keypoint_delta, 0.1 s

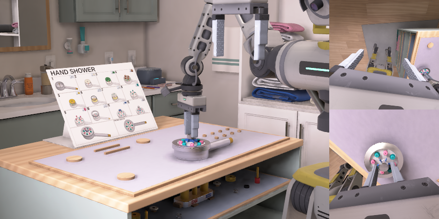R 83 353 1564, 0 100 0, -40 0 92, 35. L 144 65 999, 0 100 0, -54 0 84, 110. Base. Camera 442, 0 18 98, 100 0 0

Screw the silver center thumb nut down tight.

R500500500517500511483500489 L500500500 B500500500
